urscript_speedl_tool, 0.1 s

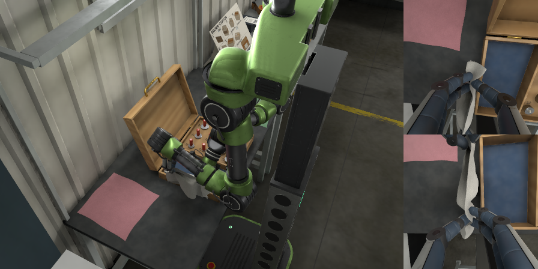R -4 1197 881, -24 97 5, 40 5 92, 0, tips 0 -7 146, 12 4 148, -12 3 148. L -129 1196 942, -3 100 -6, 45 7 89, 0, tips 0 9 146, 12 -5 148, -12 -6 147. Base. Camera 1357, 0 73 69, 100 0 0

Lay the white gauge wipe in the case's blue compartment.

speedl(in_tool([0.020, -0.003, 0.063, 0.00, -0.03, -0.09]), a=5) # right
rq_move(255) # right
set_thumb([0.000, 0.000, 0.000]) # right
set_index([0.000, 0.000, 0.000]) # right
set_middle([0.000, 0.000, 0.000]) # right
speedl(in_tool([0.032, -0.007, 0.057, 0.00, 0.00, 0.00]), a=5) # left
rq_move(255) # left
set_thumb([0.000, 0.000, 0.000]) # left
set_index([0.000, 0.000, 0.000]) # left
set_middle([0.000, 0.000, 0.000]) # left
set_base([0.000, 0.000, 0.00])
